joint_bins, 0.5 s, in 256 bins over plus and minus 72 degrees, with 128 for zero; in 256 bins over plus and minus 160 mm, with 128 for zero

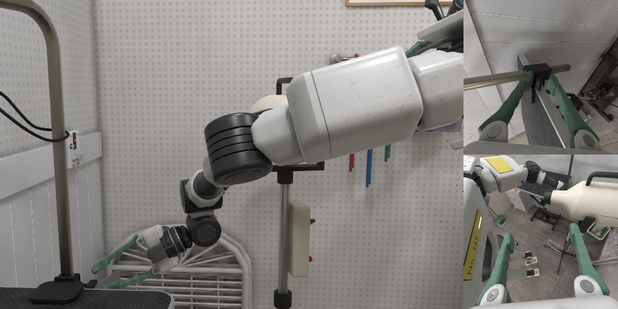R joints 121 45 -40 140 -66 26 -55, 341 -58 1365, 7 80 -60, 100 -9 0, 124. L joints 93 39 -101 66 -53 -70 -108, 704 608 897, 45 79 -42, -34 -28 -90, 34. Torso joints 492. Camera -186 997 1321, 75 -65 -15, -65 -76 0

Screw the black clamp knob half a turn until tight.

128 128 128 128 128 128 128 255 120 132 164 142 86 119 143 177 128
